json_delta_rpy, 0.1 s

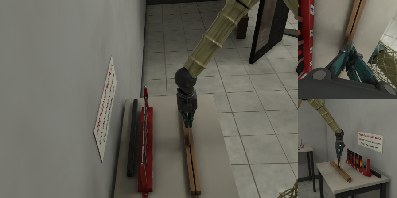R 696 -61 149, -6 0 -100, -97 -24 6, 3. Base. Camera 578 829 1009, 24 -74 -63, -96 -25 -7

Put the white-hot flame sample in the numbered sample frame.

{"arm": {"position": {"x": 5.5, "y": 0.1, "z": 18.3}, "grip": 0.00}}
